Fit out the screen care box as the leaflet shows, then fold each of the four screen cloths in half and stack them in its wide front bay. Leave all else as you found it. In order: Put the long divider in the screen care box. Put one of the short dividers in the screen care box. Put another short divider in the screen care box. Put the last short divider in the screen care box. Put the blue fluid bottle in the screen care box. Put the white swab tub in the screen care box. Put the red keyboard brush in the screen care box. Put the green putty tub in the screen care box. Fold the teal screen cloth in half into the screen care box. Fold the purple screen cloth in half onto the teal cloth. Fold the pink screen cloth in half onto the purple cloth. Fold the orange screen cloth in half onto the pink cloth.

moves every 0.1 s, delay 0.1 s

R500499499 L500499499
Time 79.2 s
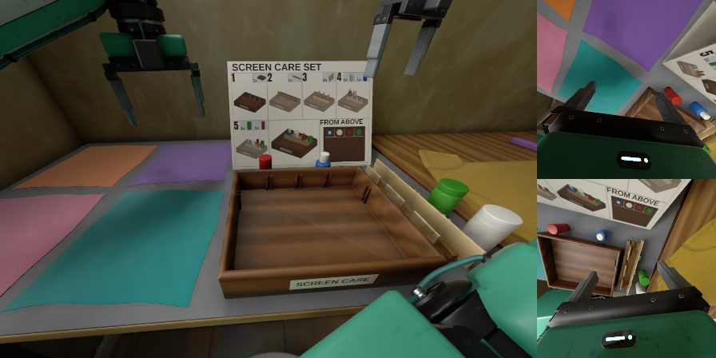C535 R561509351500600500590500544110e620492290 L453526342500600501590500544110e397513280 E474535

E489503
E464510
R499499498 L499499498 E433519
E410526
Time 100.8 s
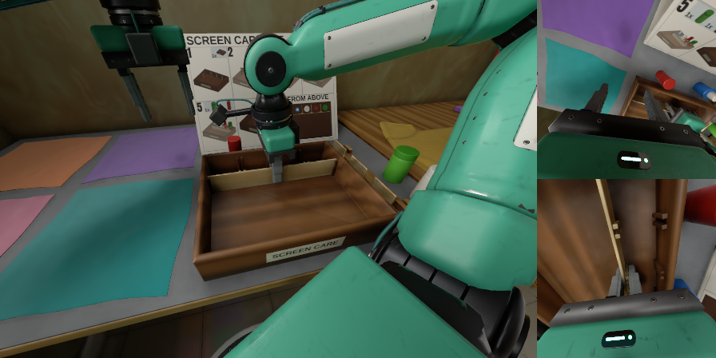C540 R506565329508600501478500598009e593492329 L455532336500600500592500539066e401503266 E464540

R500493499
R500495499
hold
hold
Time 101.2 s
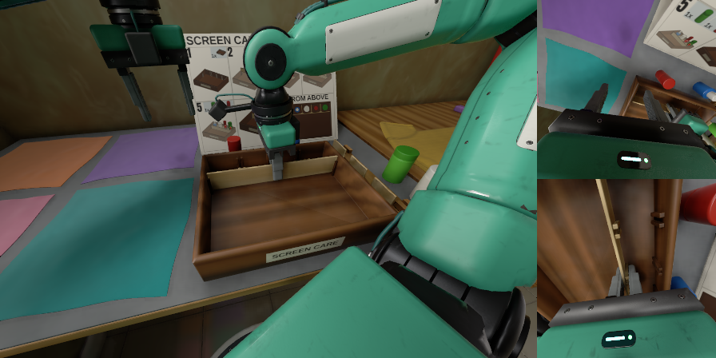C540 R506563329508600502478500598009e593491328 L455532336500600500592500539066e401503265 E464540

hold
R500502499
R500504499
R500505499
R500505499500500500515
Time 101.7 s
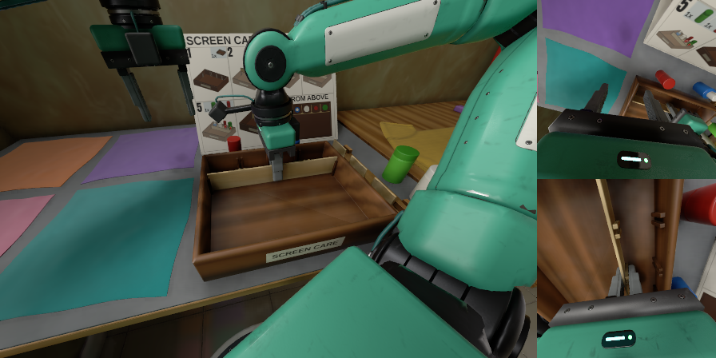C540 R506564329508600502478500598009e592491328 L455532336500600500592500539066e401503265 E464540

R500503499
hold
hold
hold
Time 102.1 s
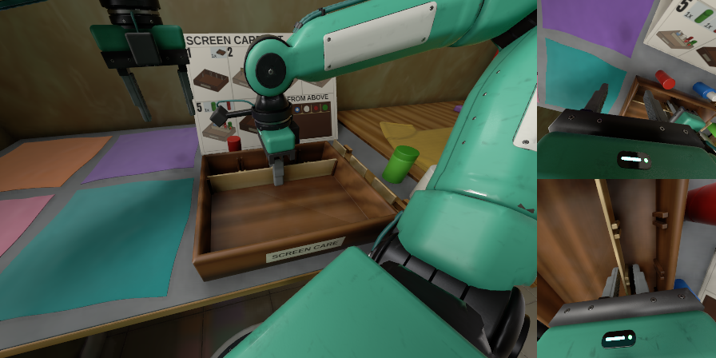C540 R506565329508600501478500598024e592492329 L455532336500600500592500539066e401503265 E464540

hold
R500497499
R500484499
R500471499
R501464498
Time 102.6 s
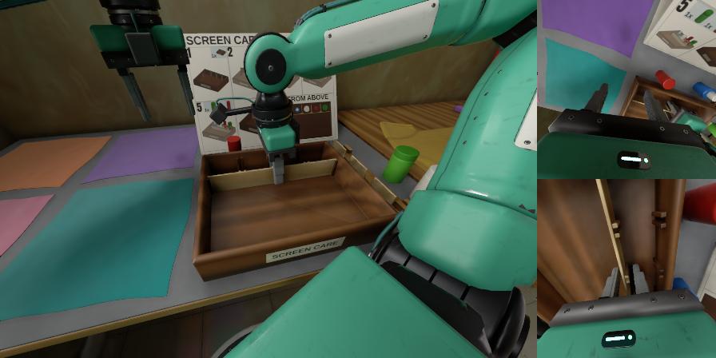C540 R506561329508600501478500598024e593491327 L455532336500600500592500539066e401503265 E464540

R501466499
R501479499
R500493499
R500499499
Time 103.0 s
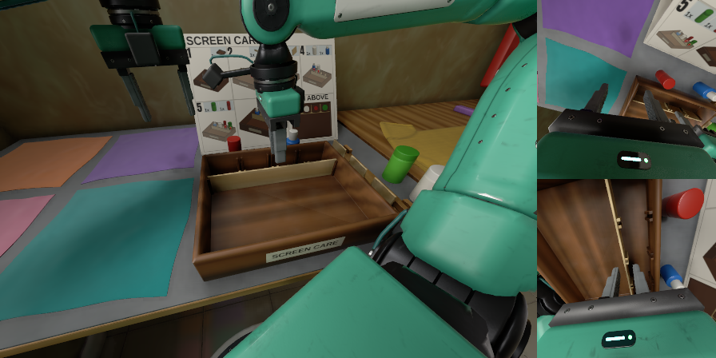C540 R507550329508600501478500598024e595489324 L455532336500600500592500539066e401503266 E464540

hold
R502499498501501500500
R509499496501508501500
R516499494501515501500
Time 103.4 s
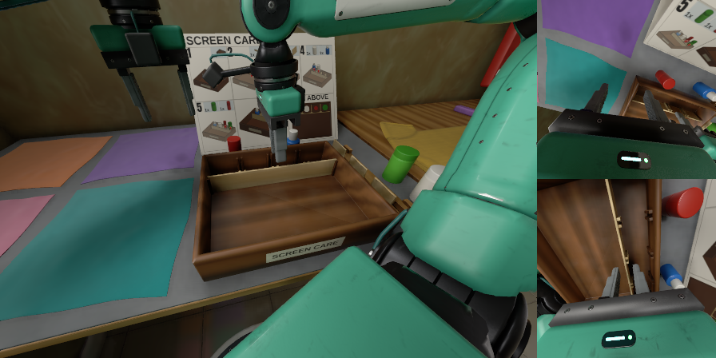C540 R507550329508600502480500598024e597490323 L455532336500600500592500539066e401503265 E464540

R520498493501518501500
R521498492500519501500
R521498492500519501500e521511492
R521498492501519500500e520511492
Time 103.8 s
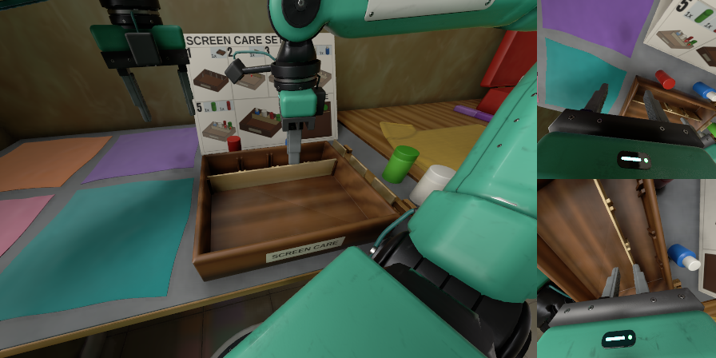C540 R516549326506600500508499600024e606494318 L455532336500600500592500539066e401503266 E464540

R521498492501519500500e520511490
R521498492501519501500
R520498492501518501500
R520499492500518500500
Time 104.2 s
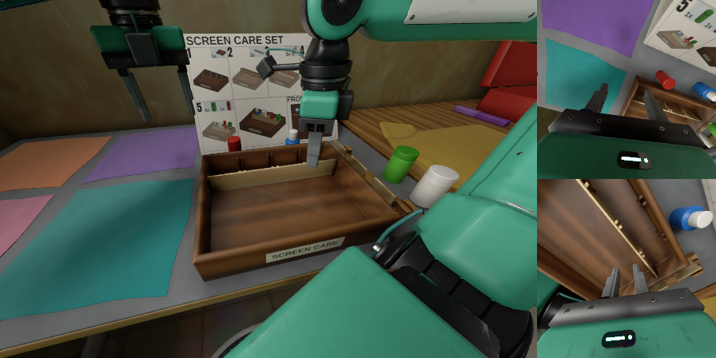C540 R525549323504600500536498593024e616499313 L455532336500600500592500539066e401503266 E464540

R520499492500519500500
R521498493501519501500
R521498493501519501500
R521498492501519501500
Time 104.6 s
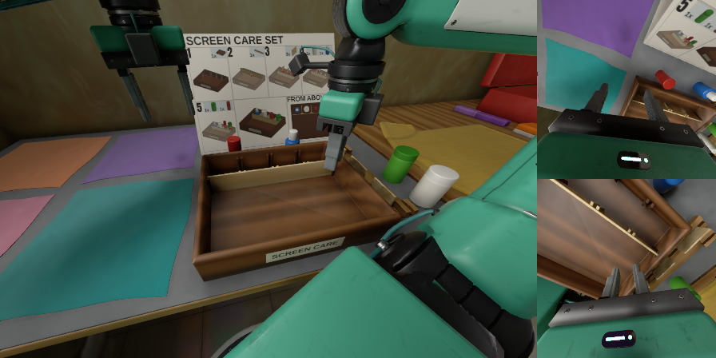C540 R534549320503600500560499580024e625507308 L455532336500600500592500539066e401503266 E464540

R520498492500518500500
R520498493500518500500
R520498493501519500500
R521498492501519501500
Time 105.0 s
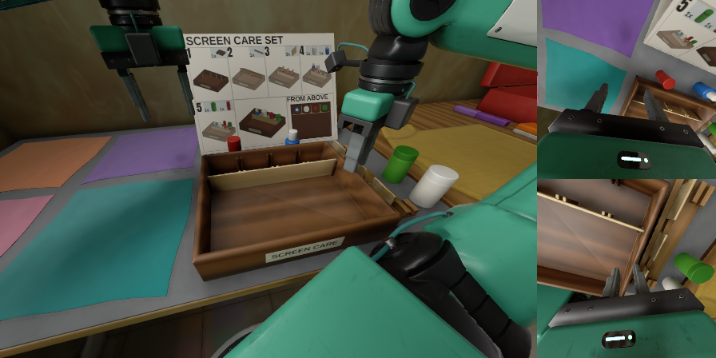C540 R543548318501600499580499560024e632516304 L455532336500600500592500539066e400503266 E464540

R521498492501519501500e515518483
R520499493501518500500e514508471
R516502494500515500500e510504472
R512506494500511500500e508506480
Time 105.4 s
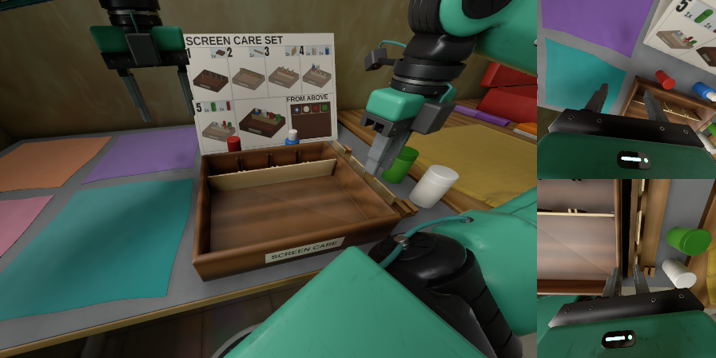C540 R552548315500600500594500535024e638522294 L455532336500600500592500539066e400503266 E464540

R509508495500510499500e506501478
R508507496500509499500e504495472
R505503497e502494479
R502500498501502500500e501498492
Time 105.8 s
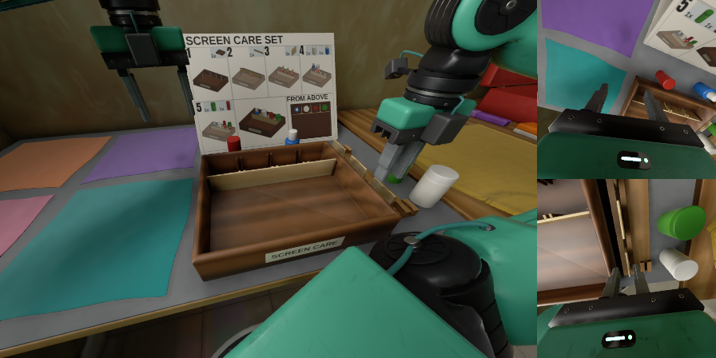C540 R556552313500600500598500522024e640521284 L455532336500600500592500539066e400503266 E464540

hold
R500500499500500500500
hold
R500500499
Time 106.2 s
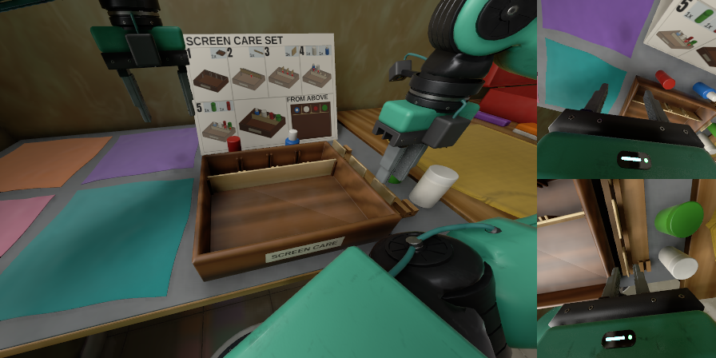C540 R556552313500600500598500521024e640521284 L455532336500600500592500539066e400503266 E464540

R500509499
R500518499500500500497
R500522499
R500518500
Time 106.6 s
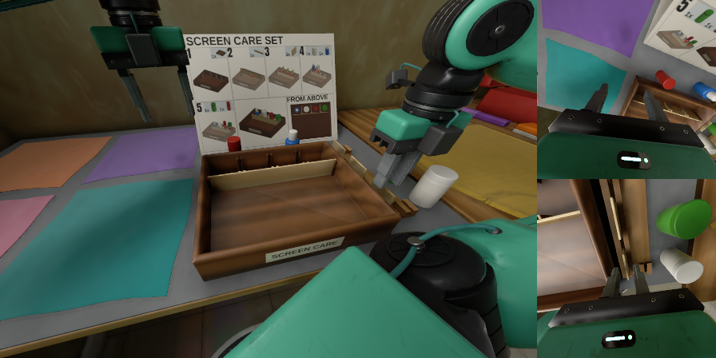C540 R556556314500600500598500521024e641523284 L455532336500600500592500539066e400503266 E464540

R499510500
hold
hold
hold
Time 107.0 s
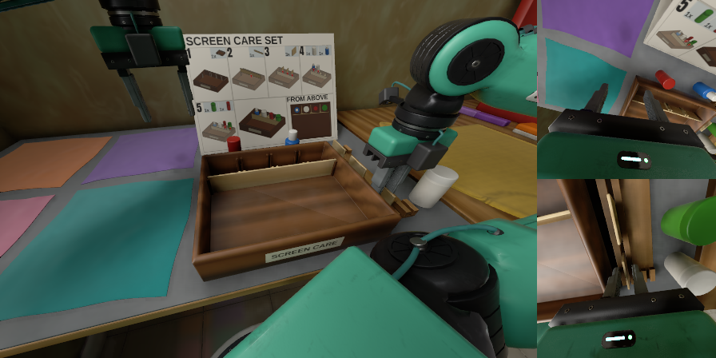C540 R556562314500600500598500521021e642525285 L455532336500600500592500539066e400503266 E464540

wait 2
R500488499500500500479
R500476499
R499463500
R495457503
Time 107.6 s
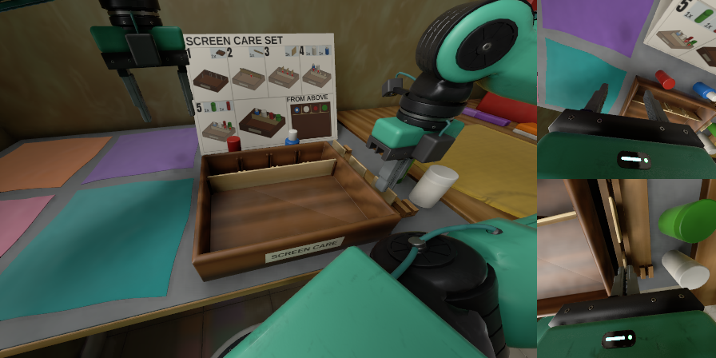C540 R556555314500600500598500521003e640521284 L455532336500600500592500539066e400503266 E464540

R482469512
R469487520
R464497524
R463498525
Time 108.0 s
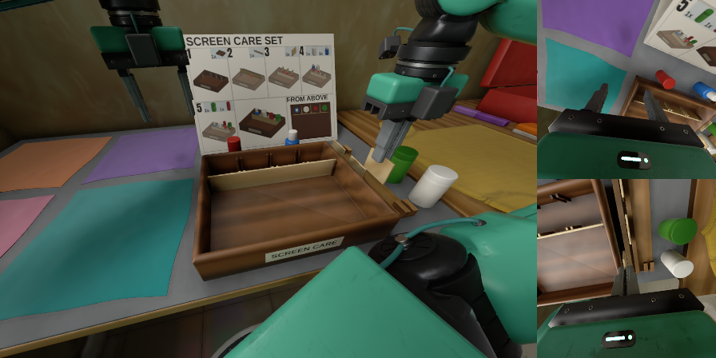C540 R547544320501600499598499521003e630505290 L455532336500600500592500539066e400503266 E464540

R463498525501499501500
R463498525e468475529
R463498525e469483536
R465499523e472492540
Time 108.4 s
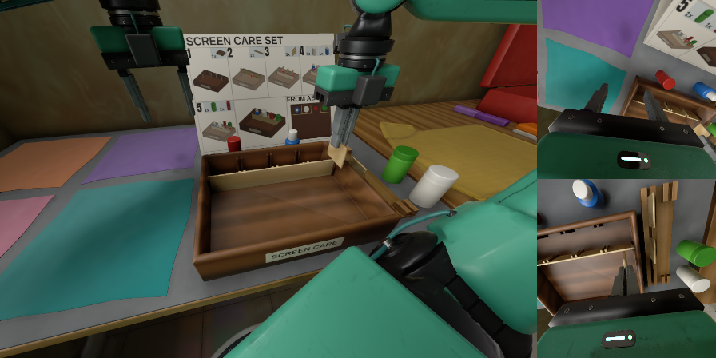C540 R531543332501600500598499522003e616493302 L455532336500600500592500539066e401503266 E464540

R475503517e480497531
R486507510
R491507506
R492507504
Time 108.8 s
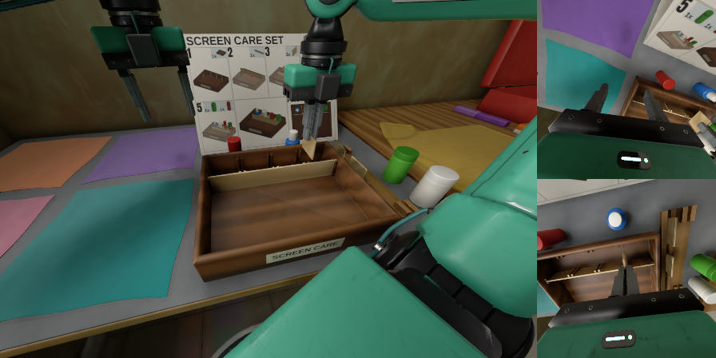C540 R523545338500600500598500522003e611492310 L455532336500600500592500539066e401503265 E464540

R494505503
hold
hold
R502498499
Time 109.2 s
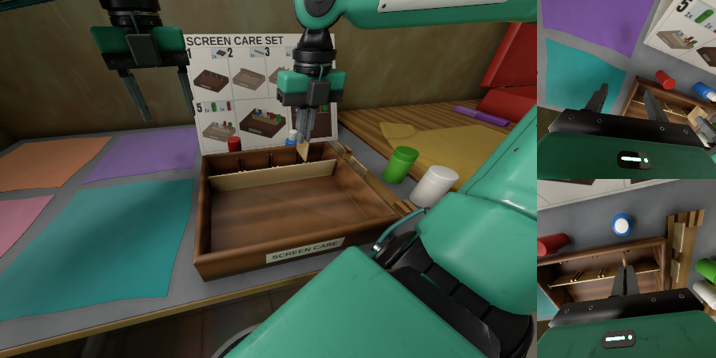C540 R520547340500600500598500522003e609491312 L455532336500600500592500539066e401503265 E464540

R502498499
R502498499
hold
R500501498
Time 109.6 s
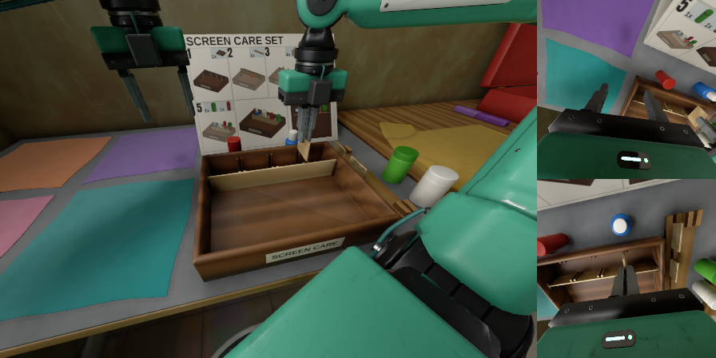C540 R521547340500600500598500522003e609492312 L455532336500600500592500539066e400503266 E464540

R500503498
R500504499
R500503499
R499503499
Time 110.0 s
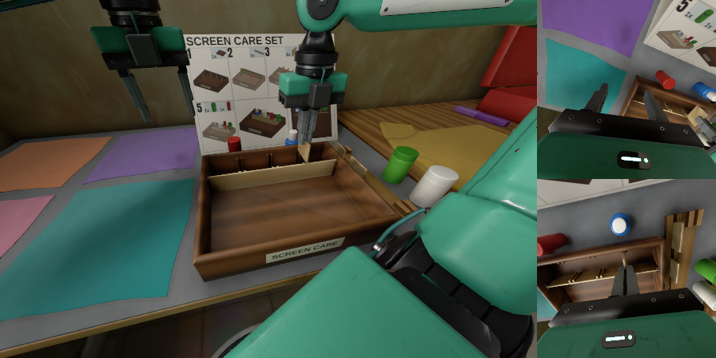C540 R521548340500600500598500522003e609492312 L455532336500600500592500539066e400503266 E464540

R499505499
hold
hold
R500504500
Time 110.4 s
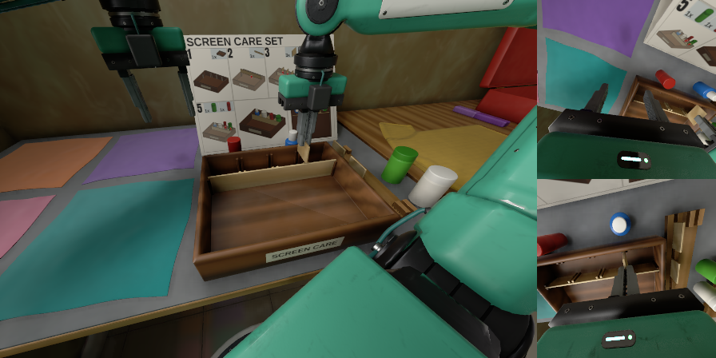C540 R521549340500600501598500522003e609492312 L455532337500600500592500539066e400503266 E464540

hold
R500503500
R500500500
R500497500
R499496499
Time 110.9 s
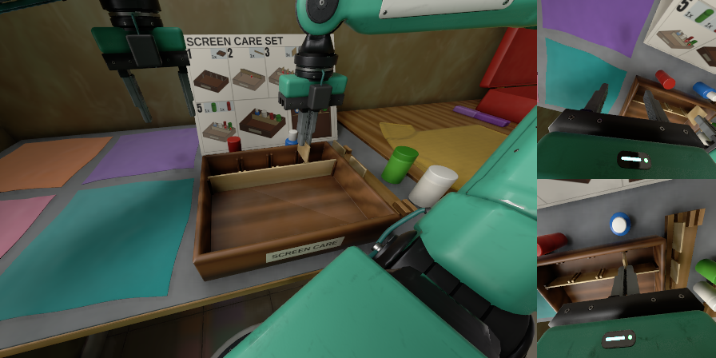C540 R521548340500600500598500522003e609492312 L455532337500600500592500539066e401503266 E464540

R498496499
hold
hold
R500501499
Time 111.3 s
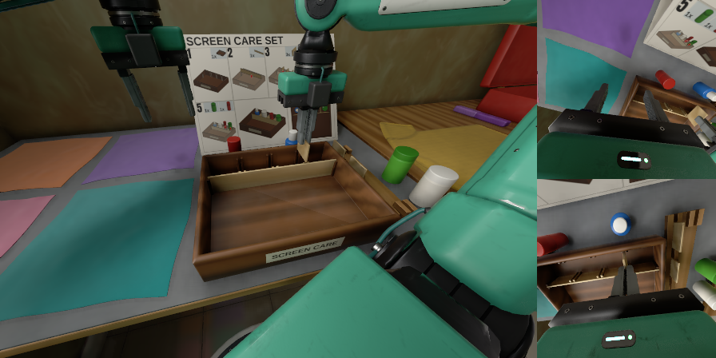C540 R521548340500600500598500522003e609492312 L455532336500600500592500539066e400503266 E464540

R500502499
R500503499
R500504499
R500505499
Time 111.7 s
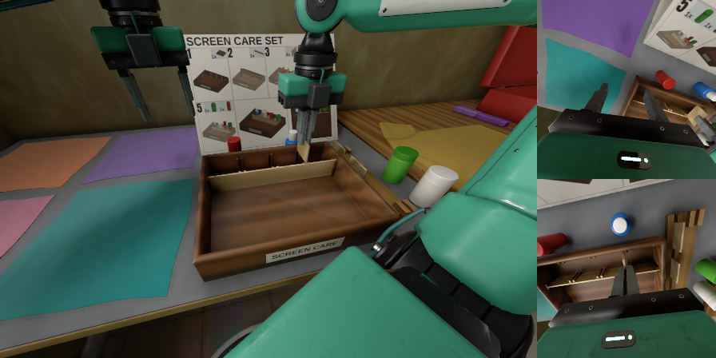C540 R521548340500600500598500522003e609492312 L455532336500600500592500539066e400503266 E464540

R500506499
hold
hold
hold
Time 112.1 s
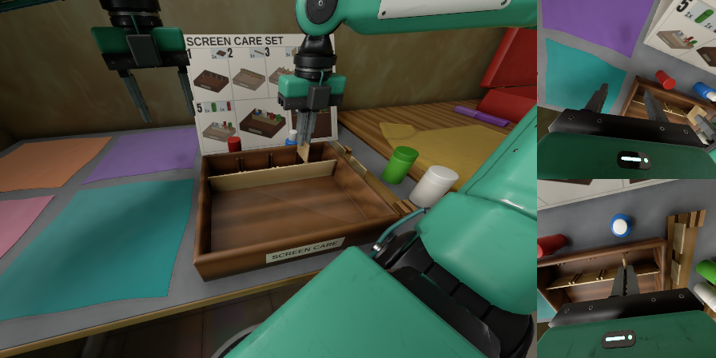C540 R521549340500600500598500522003e609492312 L455532336500600500592500539066e401503266 E464540

R500501498
R500499498
hold
R500499498500499500500
hold
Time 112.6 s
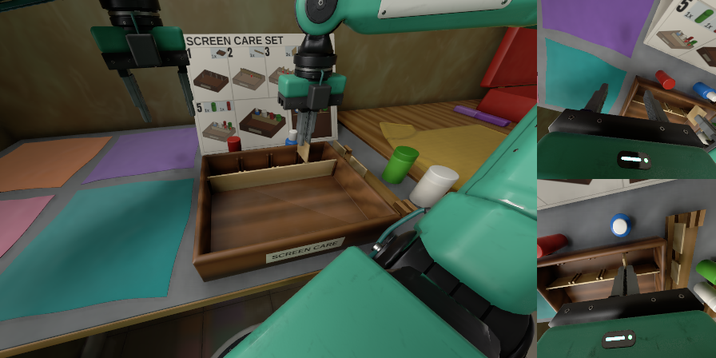C540 R521549340500600500598500522003e609492312 L455532336500600500592500539066e401503266 E464540

hold
R500500498
R500501498
R500503498
R500504498
R500505498
R500506498
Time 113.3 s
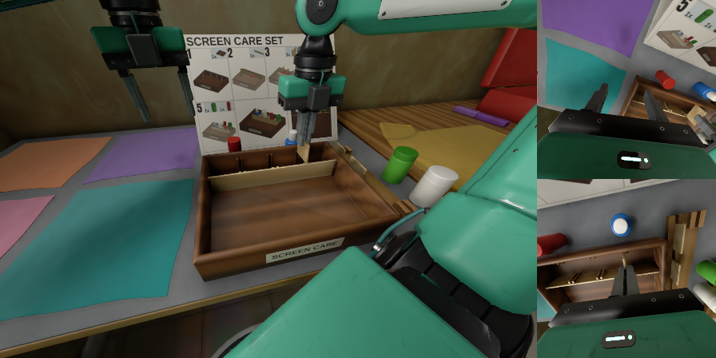C540 R521549340500600500597500523003e609492312 L455532336500600500592500539066e400503266 E464540

R500506498
hold
hold
hold
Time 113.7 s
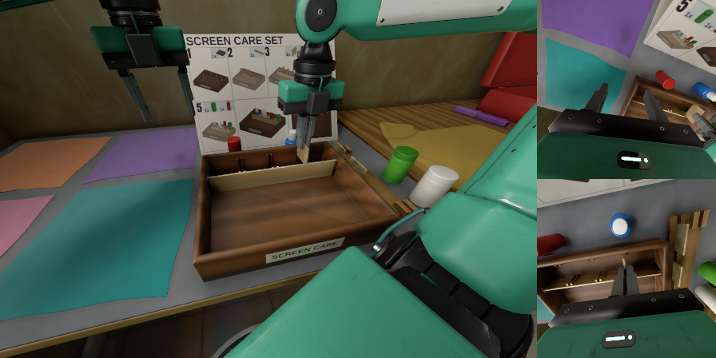C540 R521551340500600500597500523003e609493313 L455532336500600500592500539066e401503265 E464540

R500503498
R500507498
R500510498
R500510499
R500510499
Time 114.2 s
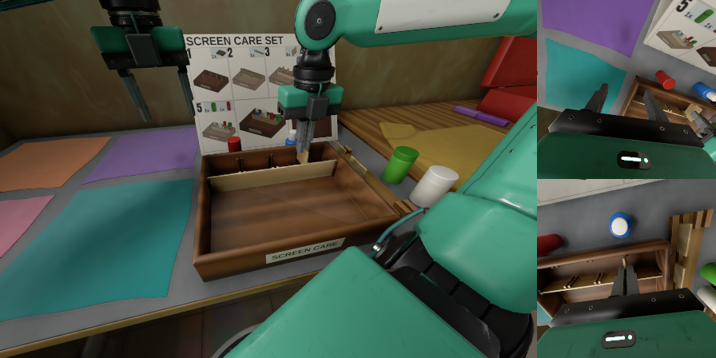C540 R521554340500600500597500523003e609493314 L455532336500600500592500539066e400503265 E464540

R500510499
R500509499
R500506499
R500505499
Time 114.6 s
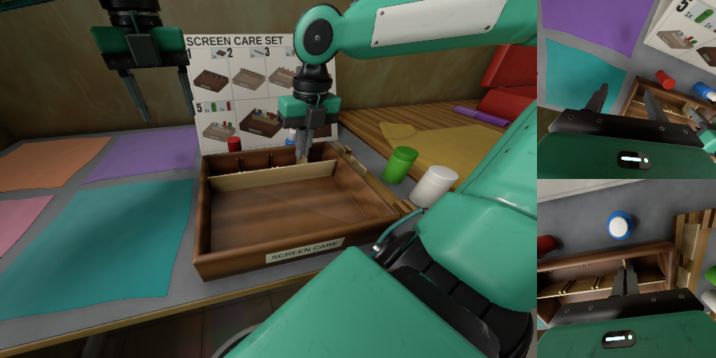C540 R521558340500600500597500523003e610494315 L455532336500600500592500539066e400503266 E464540

R500505499
hold
hold
hold
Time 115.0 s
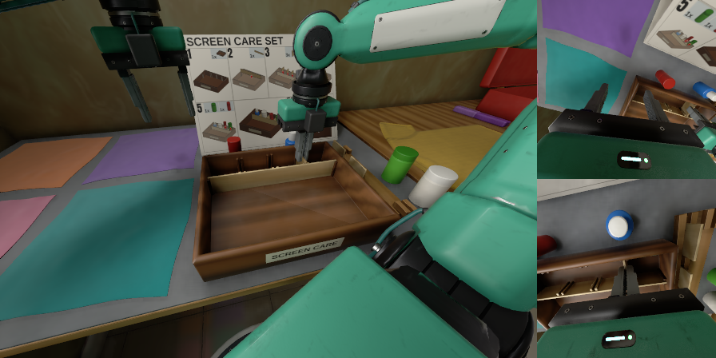C540 R521559340500600501597500523003e610494315 L455532336500600500592500539066e400503266 E464540

R500501499499500500519
R500500499
hold
R500496498
R502481498
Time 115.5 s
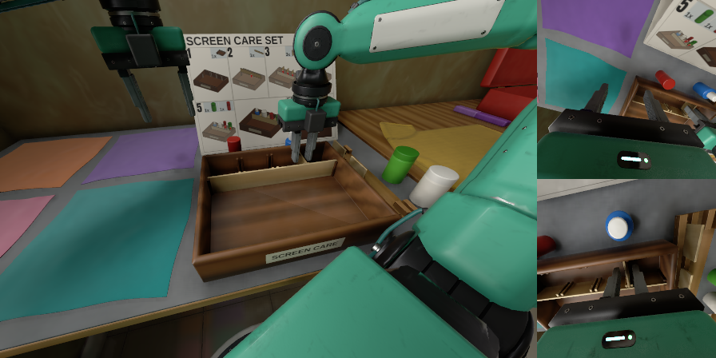C540 R521559340500600500597500523022e610494315 L455532336500600500592500539066e401503265 E464540

R503468498
R501475498
R500491499
hold
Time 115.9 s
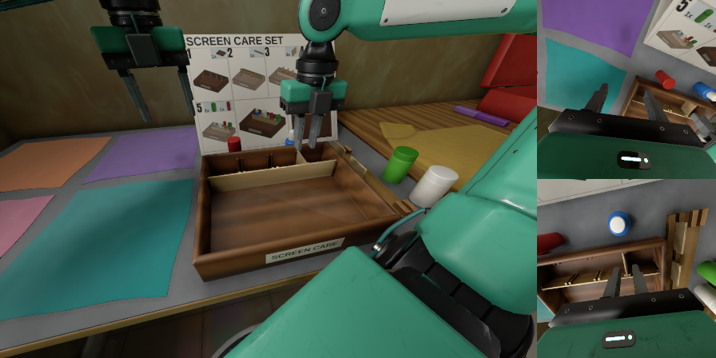C540 R522550340500600500597500523022e610493312 L455532336500600500592500539066e400503266 E464540

hold
hold
hold
R518499495
R536498492
